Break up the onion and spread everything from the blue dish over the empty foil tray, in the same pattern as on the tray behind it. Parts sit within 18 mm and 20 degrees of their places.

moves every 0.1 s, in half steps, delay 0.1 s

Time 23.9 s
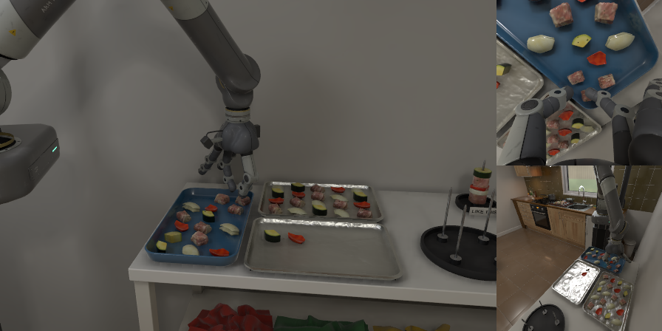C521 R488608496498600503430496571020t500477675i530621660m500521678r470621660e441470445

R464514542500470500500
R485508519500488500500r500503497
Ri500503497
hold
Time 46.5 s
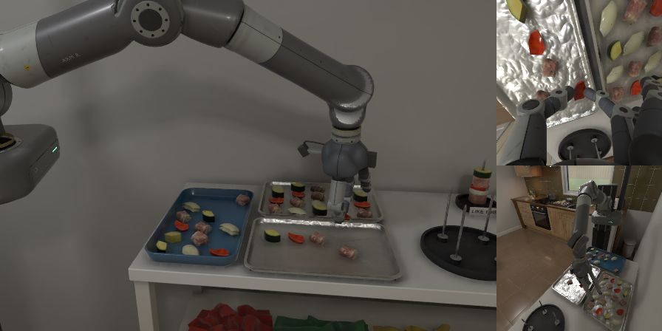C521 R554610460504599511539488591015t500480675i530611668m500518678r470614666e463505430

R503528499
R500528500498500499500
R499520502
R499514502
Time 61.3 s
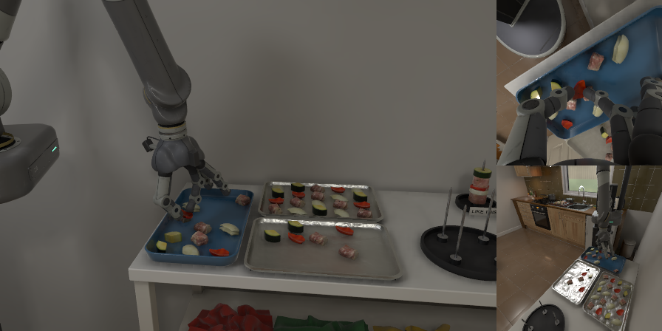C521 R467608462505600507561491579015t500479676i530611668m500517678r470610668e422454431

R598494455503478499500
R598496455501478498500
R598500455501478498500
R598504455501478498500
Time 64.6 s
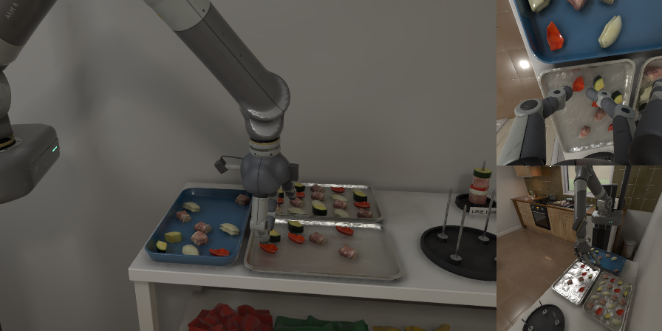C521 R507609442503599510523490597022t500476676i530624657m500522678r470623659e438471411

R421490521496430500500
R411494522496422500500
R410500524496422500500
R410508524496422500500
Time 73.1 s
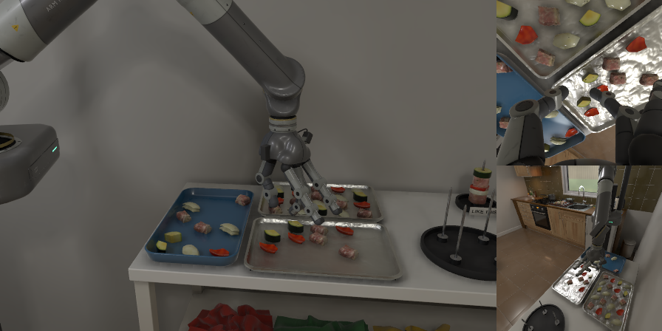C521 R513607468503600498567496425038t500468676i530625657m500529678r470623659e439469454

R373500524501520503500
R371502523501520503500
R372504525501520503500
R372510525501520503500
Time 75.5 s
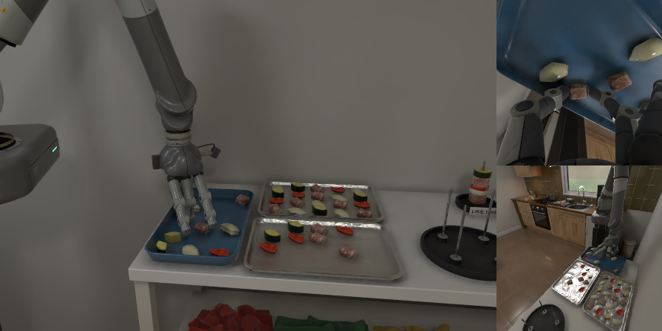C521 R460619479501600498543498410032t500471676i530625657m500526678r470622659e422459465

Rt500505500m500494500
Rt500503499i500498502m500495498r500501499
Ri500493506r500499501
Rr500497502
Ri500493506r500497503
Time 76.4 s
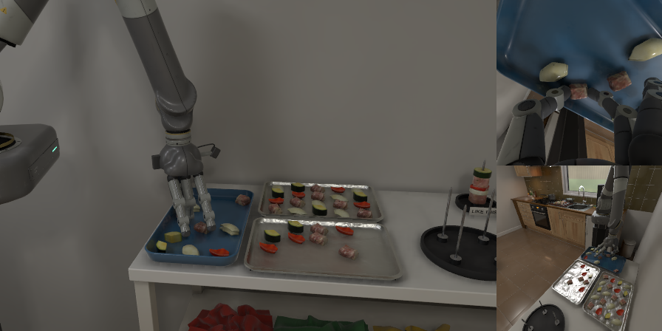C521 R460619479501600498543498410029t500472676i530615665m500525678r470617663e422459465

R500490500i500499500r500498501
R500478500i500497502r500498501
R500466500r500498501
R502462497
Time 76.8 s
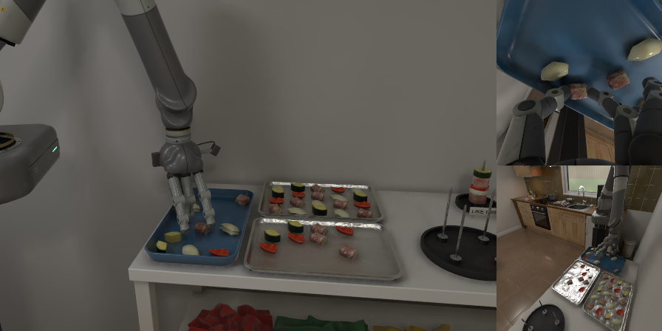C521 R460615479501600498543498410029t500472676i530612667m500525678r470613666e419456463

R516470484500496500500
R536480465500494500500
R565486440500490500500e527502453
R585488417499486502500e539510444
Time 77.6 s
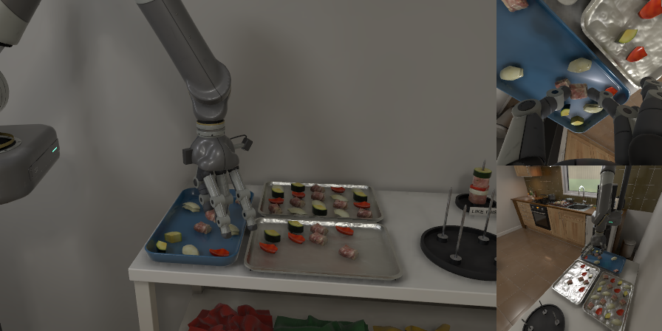C521 R486607454500600499556499417029t500472676i530611668m500525678r470610668e429459444

R594508409498486499500
R589512415498486499500
R565514436498490499500
R539514460499494497500
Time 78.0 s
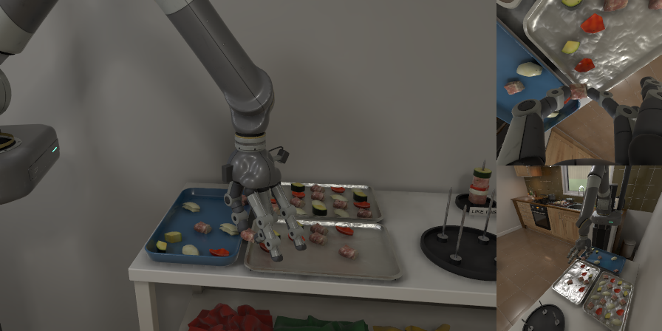C521 R505610434500600499565499424029t500472676i530611668m500525678r470610668e440468435

R518520485
R505526499
R499528502500500500500
R499524502
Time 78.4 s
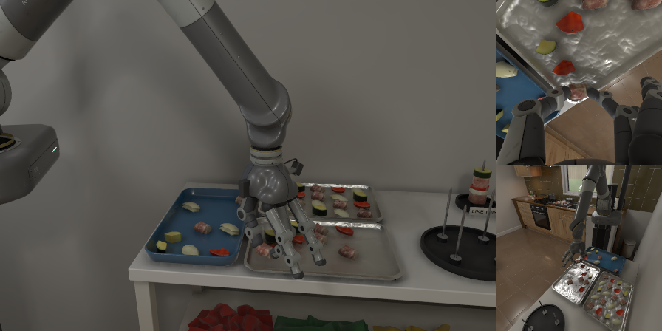C521 R509615431501600499567498425029t500472676i530611668m500525678r470610668e443472433

R500516500
R500512500
hold
hold
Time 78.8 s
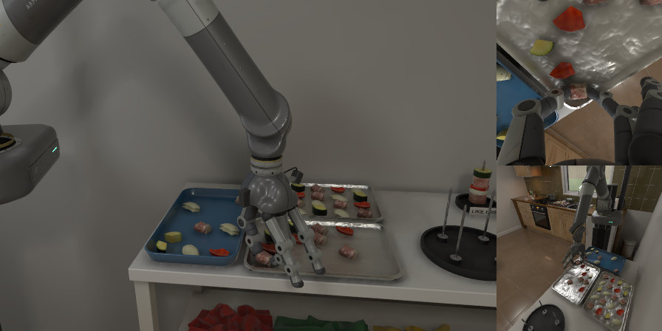C521 R509618431501600499566499425029t500472676i530611668m500525678r470610668e445474433

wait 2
Rm500497499
R500498500t500501500m500499500
Rt500499500m500501500
Rt500497500m500502500
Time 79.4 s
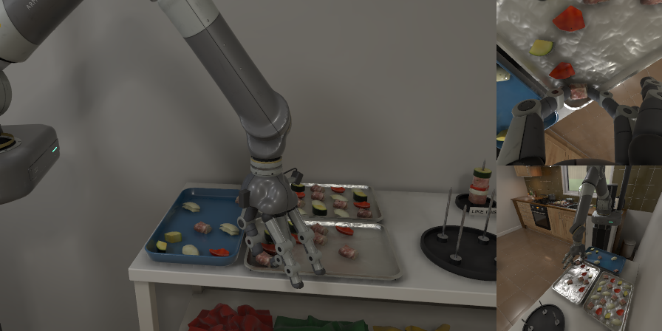C521 R509618431501600499566499425030t500472676i530611668m500525678r470610668e445473433

Rt500497500m500502500
Ri500502499m500502500r500502499
R498498499t500498500i500507495m500503500r500508495
R498488499i500510492r500510493
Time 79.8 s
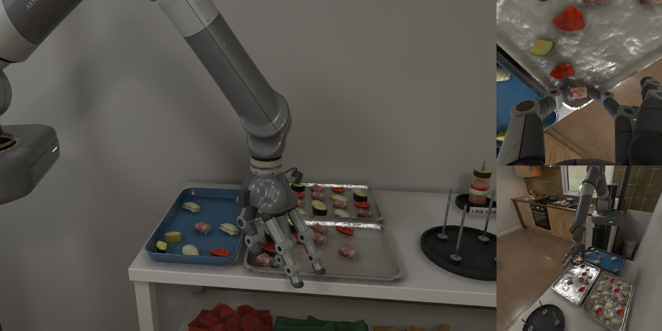C521 R509618431501600499566499425035t500469676i530612667m500527678r470612667e444473433

R500476500i500510492r500509493
R500468500i500507494r500506494
R496466502i500504496r500505496
R485470514500498500500i500502498
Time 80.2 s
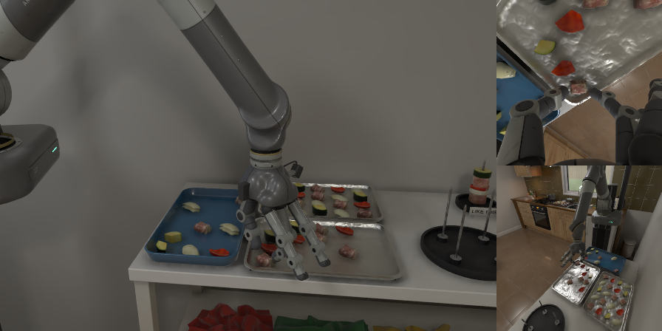C521 R509612431501600499566498425038t500468676i530623659m500529678r470622659e441469434

R468480532500494500500
R442484556500490500500i500501499
R422488575500488500500
R413494582500488500500
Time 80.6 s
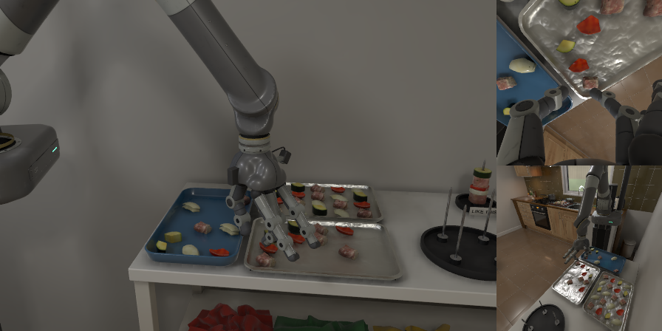C521 R499608440501600499570498429038t500468676i530624657m500529678r470624658e433462439

R411500582499488502500
R412506581499486502500
R418512577500486500500
R438516559502490501500
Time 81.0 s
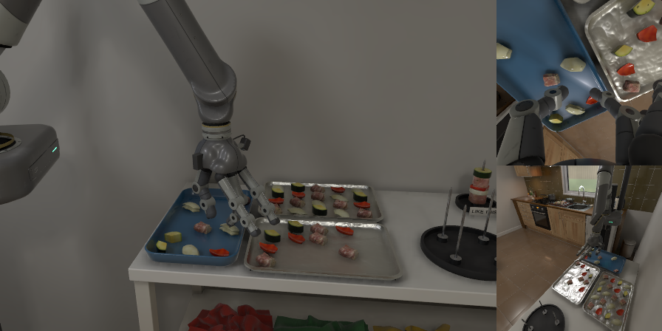C521 R480608458502600498577498437038t500468676i530624657m500529678r470624658e424457448

R462514534e499500509
R483510513501498503500
R495504504
hold
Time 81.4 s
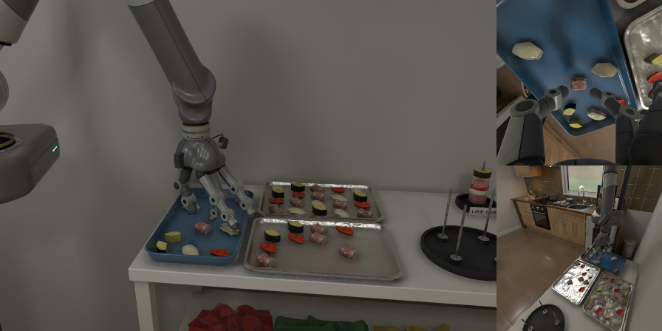C521 R472611465501600499580498439038t500468676i530624657m500529678r470624658e424457450

hold
R501514498
R503526499
R502528501
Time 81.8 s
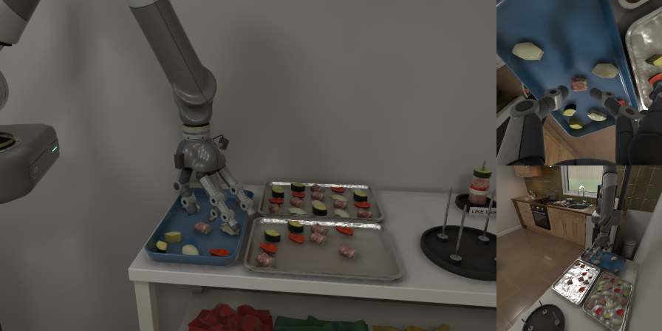C521 R473613465501600499580499439038t500468676i530624657m500529678r470624658e427458450

R500524500
R498520499
R500514500
R500508500
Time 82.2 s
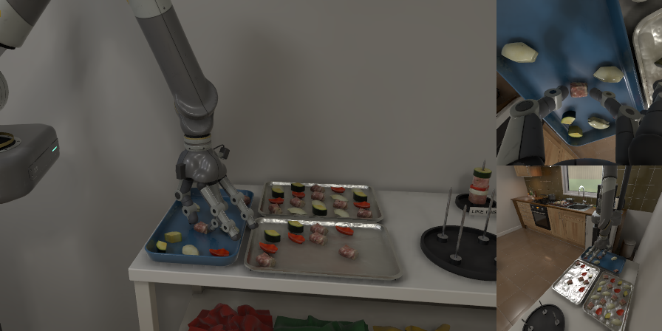C521 R473618465501600499579499439038t500468676i530624657m500529678r470624658e430461452

R500502500
hold
hold
Rt500505500m500496500
Rt500506500m500495500
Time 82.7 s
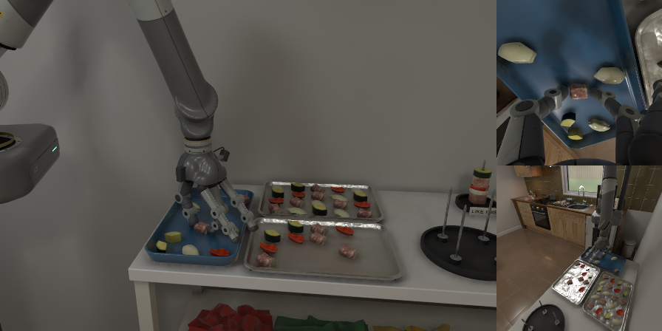C521 R473619465501600499579499439037t500469676i530624657m500529678r470624658e430461452

Rm500495500
Rt500506500m500495500
Rt500502499i500500501m500497499
Rt500503498i500497503m500495498r500498502
Rt500504498i500494505m500493498r500496504
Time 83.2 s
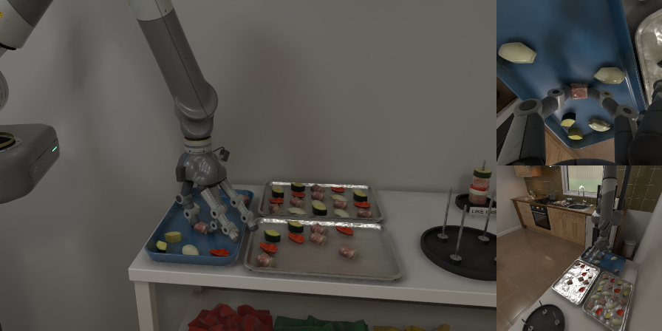C521 R473619465501600499579499439029t500473676i530624657m500525678r470624658e430461452

Ri500493506m500494499r500495504
Ri500492506r500495504
Ri500493505r500496503
Ri500493505r500495504
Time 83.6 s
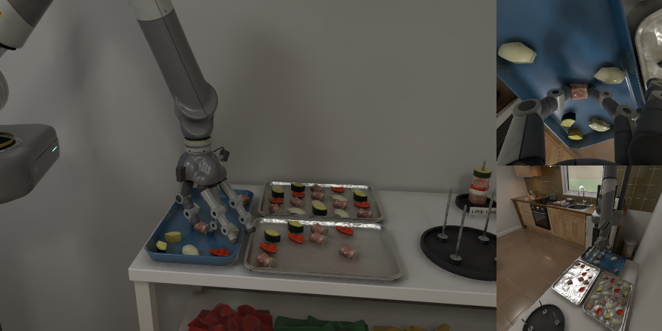C521 R473619465501600499579499439028t500473676i530615664m500525678r470618663e430461452

R500498500
R500490500
R500478500
R500466500
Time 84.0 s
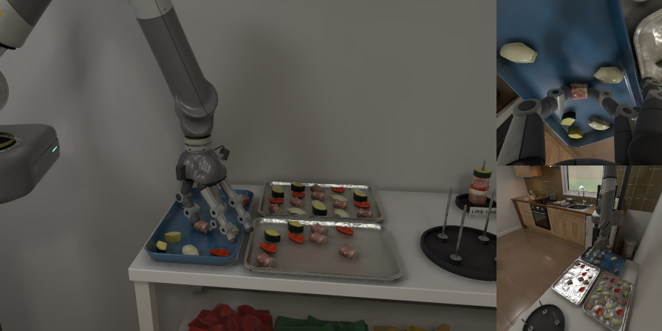C521 R473616465501600499579499439028t500473676i530611667m500525678r470614666e428460451

R501462498
R517468491
R538480483500502500500
R565486471500506500500
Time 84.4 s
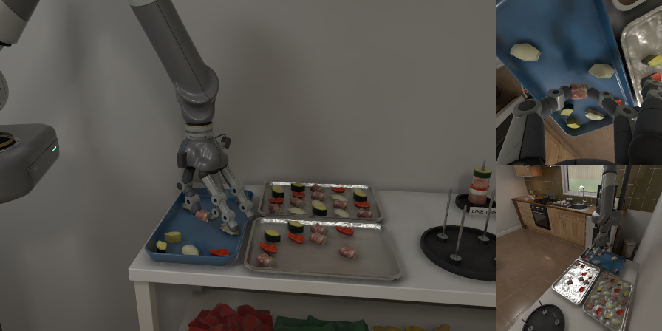C521 R477609463501600499579498439028t500473676i530611668m500525678r470614666e425457449

R588488461500508500500
R596492454500508500500
R598496455500508500500
R598498455500508500500
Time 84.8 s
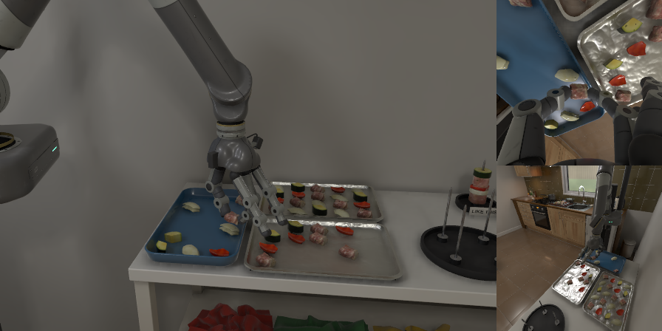C521 R497608454501600499575499434028t500473676i530611668m500525678r470614666e434463444

R597502457500508500500
R597508457499508497500
R592512456499508497500
R567512467501506498500
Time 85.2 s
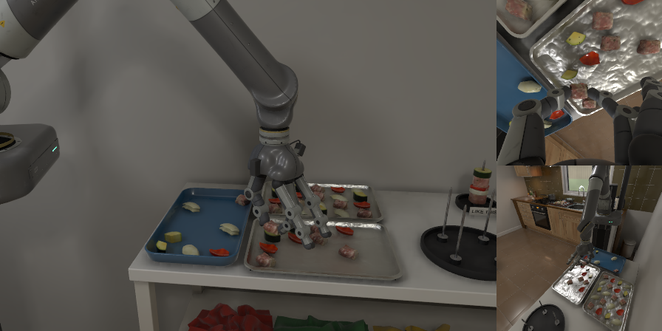C521 R518609444500600499571499430028t500473676i530611668m500525678r470614666e445473440

R542514480501504498500e525530485
R517520494e517520491
R503528499e512516500
R500528500e509514501
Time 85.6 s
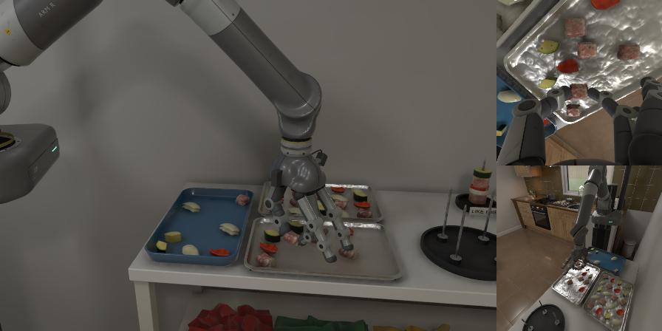C521 R524614441501600499570499428028t500473676i530611668m500525678r470614666e449479438

R500524500e509512501
R500516500e506508501
R500510500e504504500
R498506499e502502501
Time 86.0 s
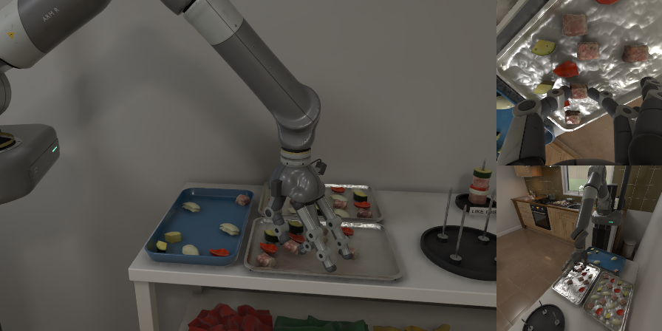C521 R524618441501600499570499428028t500473676i530611668m500525678r470614666e451481438

hold
R500500500
hold
Rt500503500m500495499
Rt500501500m500498500
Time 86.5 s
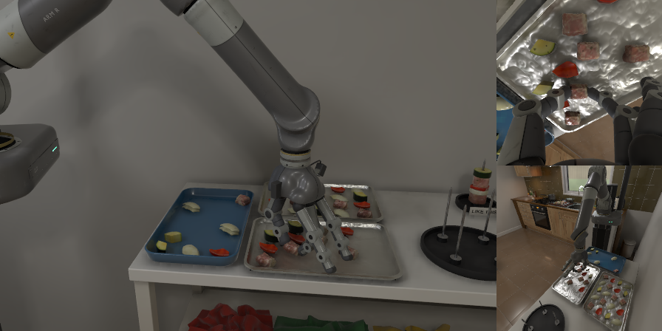C521 R524618441501600499570499428028t500473676i530611668m500525678r470614666e451481438

R500498500t500499500m500501500
Rt500498500m500502500
Rt500497500m500503500
hold
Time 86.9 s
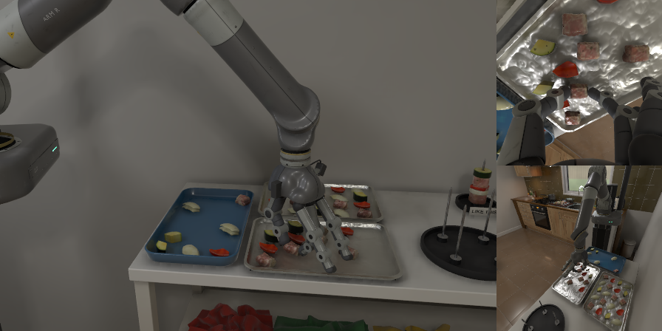C521 R524618441501600499570499428032t500471676i530611668m500527679r470614666e451481438

Ri500507495r500505496
R500498500i500510493r500508494
R500488500i500511492m500500499r500509493
R500476500i500507494r500506494
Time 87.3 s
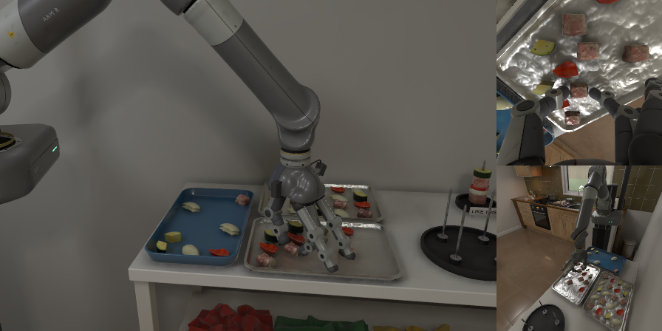C521 R524617441501600499570499428035t500470676i530620661m500528679r470621661e451481438

R498468499i500504497r500504497
R496464500500502500500i500502498r500503497
R477472500498516499500i500503497
R451480501498532499500r500502498
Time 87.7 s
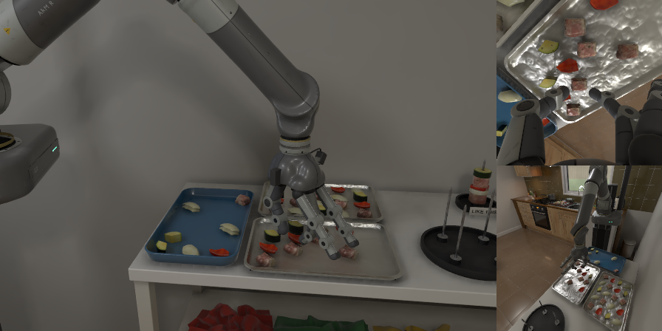C521 R522610441502600499566498425035t500470676i530624658m500528678r470624658e446475439

R411484502497556501500
R381486498497578501500
R369490498498586499500
R368496500496586500500
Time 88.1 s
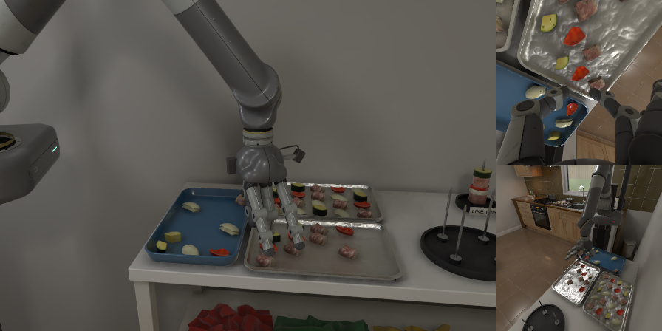C521 R498607441501600497518497402035t500470676i530625657m500528678r470625657e433463446

R368500500496586502500e438458531
R368504500496586502500e441464526
R369508496496586502500
R375512497497584505500
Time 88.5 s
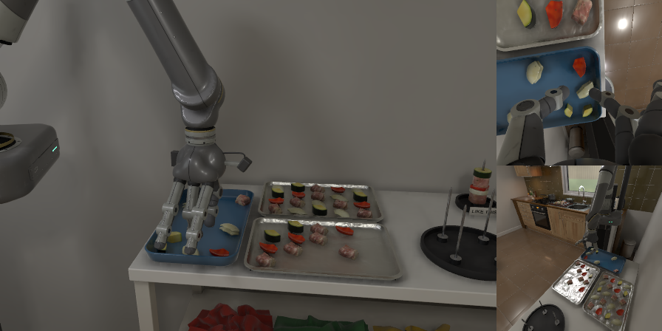C521 R469608441498600495453494412035t500470676i530625657m500528678r470625657e420454453

R408514500498562503500
R444514500498536503500
R475508499498518503500
hold
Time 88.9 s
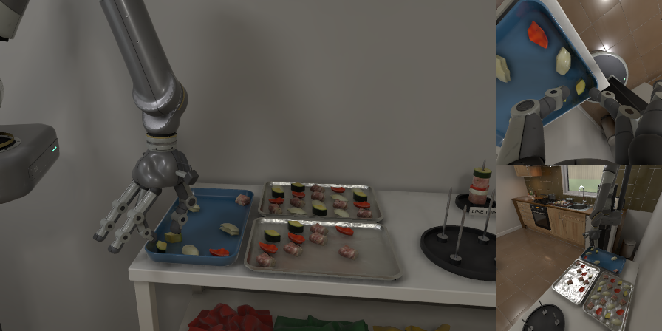C521 R455610441495600495427493432035t500470676i530625657m500528678r470625657e416453455

hold
hold
R501512498500496500500t500502499m500498499
R501524498t500505498i500497503m500493498r500497503
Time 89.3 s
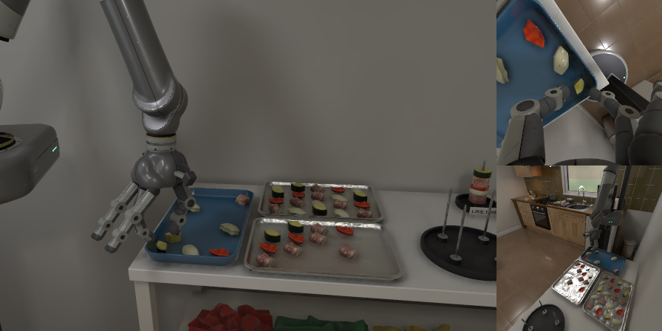C521 R454611441494600494427492432034t500470676i530625657m500528678r470625657e417453456

R500528500t500502500i500500501m500499500r500500501
R500526500t500503499i500498502m500496499r500498502
R502518501t500500501i500501499m500501501r500501499
R504512505t500501500i500500499m500498500r500500499
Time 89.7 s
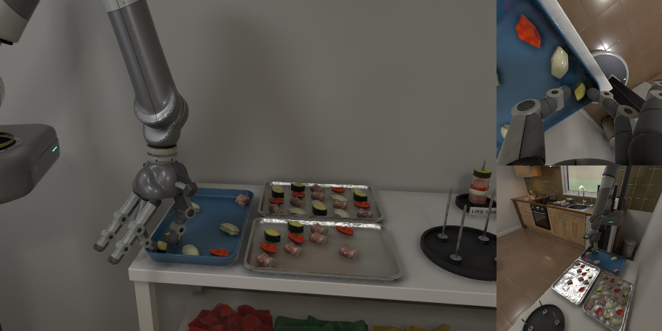C521 R455617441494600494428492431028t500473675i530623659m500524677r470623658e422457456

R504508505t500499501i500502498m500502501r500502498
R502506504t500502500i500501499m500497500r500501499
R502504501t500500501i500505496m500501501r500505496
hold
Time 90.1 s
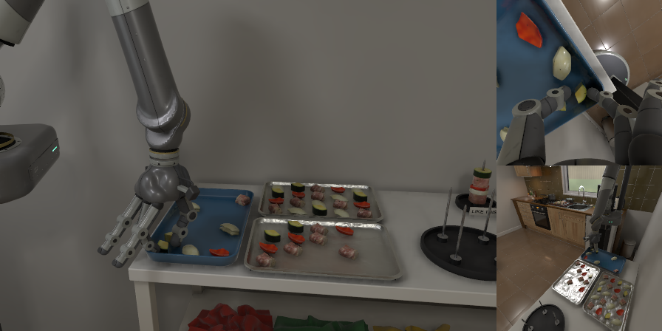C521 R455618442494600494428492431027t500473676i530621660m500523678r470622660e424458457

Rt500499500i500503497r500503497
hold
Rt500505500m500496500
Rm500495500
Rm500495500
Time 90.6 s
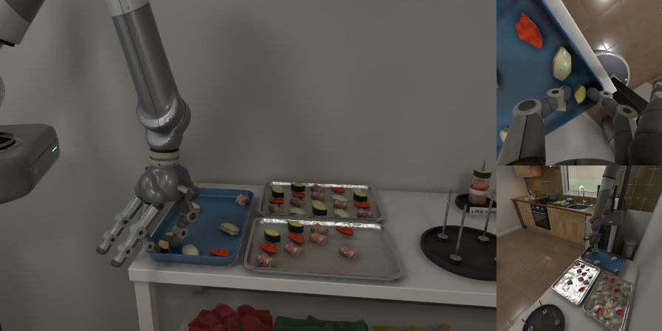C521 R455618442494600495428492431025t500475676i530624657m500523678r470625657e424458457

Rt500505500m500495500
Rt500501500m500499500
Rt500503499i500497503m500496498r500497503
R500500500t500502499i500494505r500493506
Rt500504499i500493506m500495499
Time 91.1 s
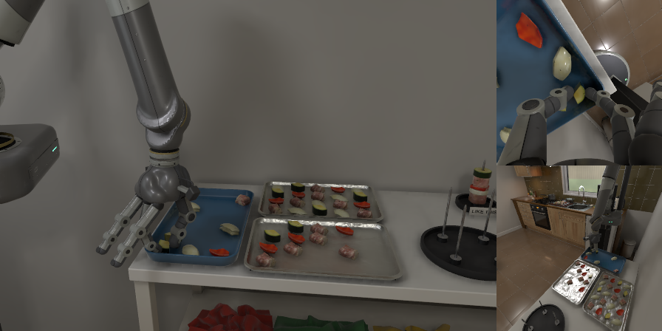C521 R455618442494600495428492431019t500478676i530624658m500520678r470624658e424458457

Ri500496504m500495499
Ri500495503r500496503
Ri500498502r500495503
R500498500i500500499r500495503
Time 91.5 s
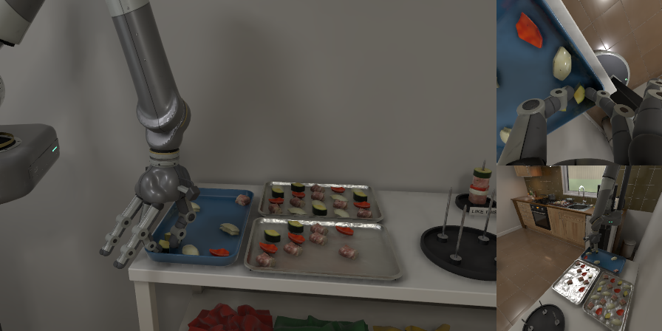C521 R455618442494600494428492431018t500479676i530615665m500520678r470617663e424458457

R500488500
R500478500
R500468500
R503462499500498500500
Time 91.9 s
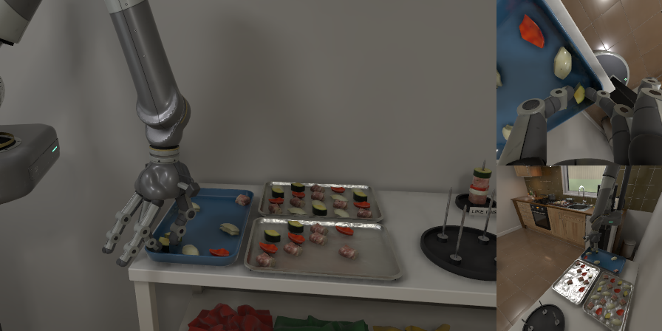C521 R455615442494600495428492431018t500479676i530613667m500520678r470613666e420455457

R523470497500496500500
R549480491500492500500
R588488484499486502500
R618490480499482502500
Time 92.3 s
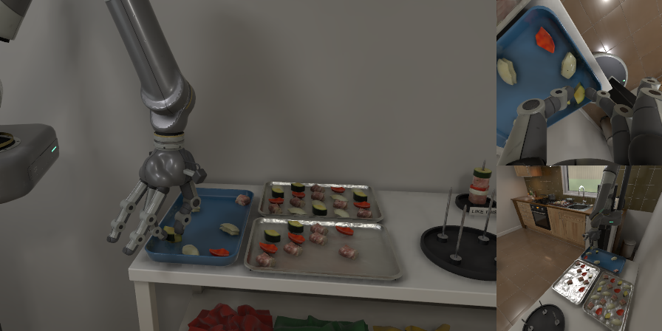C521 R463609441495600494431492428018t500479676i530613667m500520678r470613666e420455456

R629492480499480502500e561538491
R630494478500478500500
R630496478500480500500
R630498478498480499500
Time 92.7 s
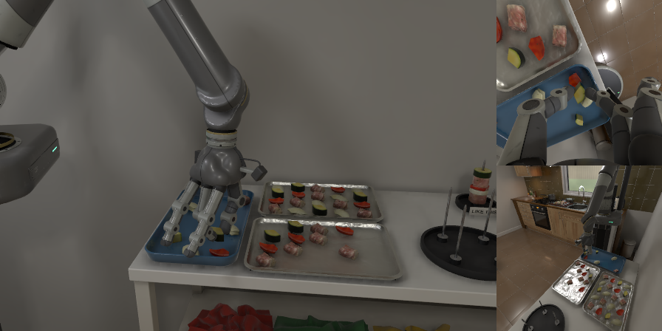C521 R492607436494600493444491418018t500479676i530613667m500520678r470613666e435465454

R629502480498478499500
R629504480499478497500
R629508477499480497500
R623510479499482497500
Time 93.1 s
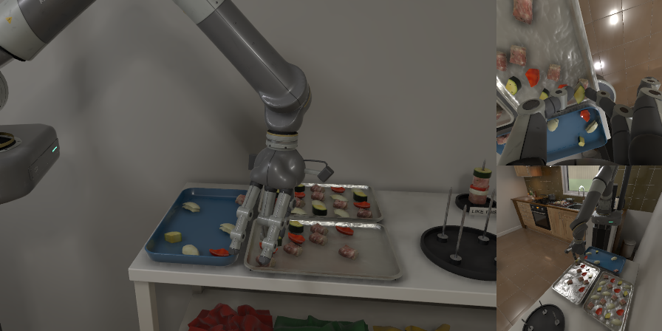C521 R520608431495599491458489410018t500479676i530613667m500520678r470613666e449481451

R592512484501486498500
R558514492501490498500
R527520497
R509526501
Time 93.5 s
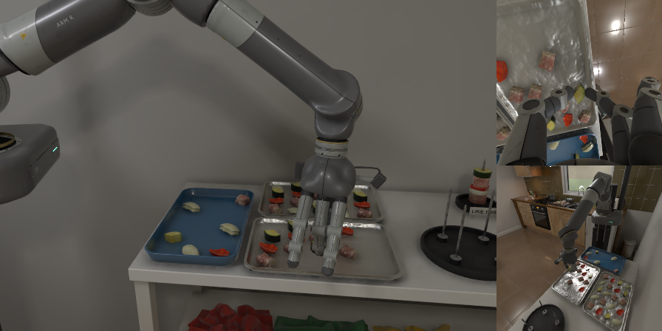C521 R538611427495599490467489406018t500479676i530613667m500520678r470613666e457493448

R502528501
R498524499
R498518499
R500512500
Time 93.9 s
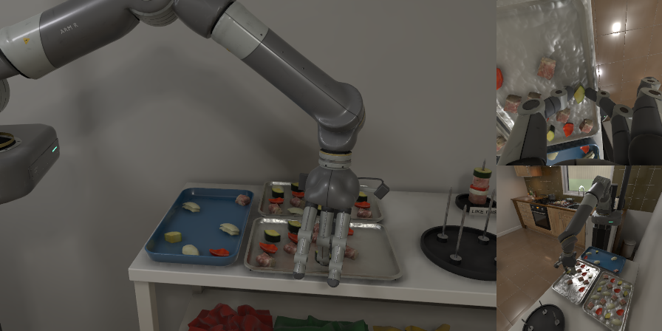C521 R538617427496599490467489406018t500479676i530613667m500520678r470613666e459496448

hold
hold
hold
Rt500502499i500503498m500497499
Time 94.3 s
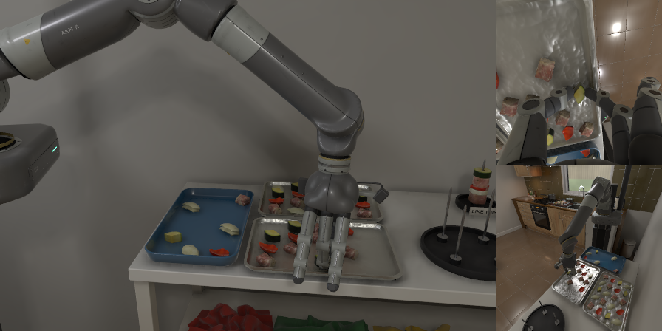C521 R539618427496599490467490406018t500479676i530613667m500520678r470613666e459496448

Rt500501500i500501500m500499500
R500498500t500499500m500501500
Rt500497500m500503500
Rt500496500m500504500
Rt500496500
